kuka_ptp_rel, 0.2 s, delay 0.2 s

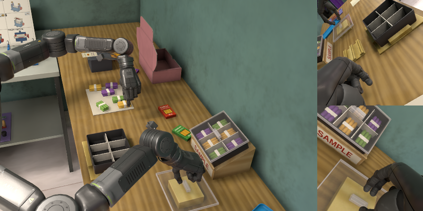R joints 95 51 -77 84 -115 66 -146, 652 -298 81, 4 0 -100, 100 4 4, 26, tips 15 26 125, 24 67 126, 7 67 125, -10 40 66, -22 39 60. L joints 99 42 -85 74 121 -74 -60, 569 177 71, 0 -2 -100, -3 100 -2, 24, tips 15 -19 124, 15 -74 125, 6 -43 74, -10 -40 66, -21 -39 60. Torso joints 187. Base. Camera 332 -930 853, 26 77 -58, 95 -29 4

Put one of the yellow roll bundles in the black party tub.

L: PTP_REL {A1 -1.11, A2 0.01, A3 0.01, A4 -2.75, A5 0.48, A6 -0.33, A7 -3.23}
L: GRIP(24.6)
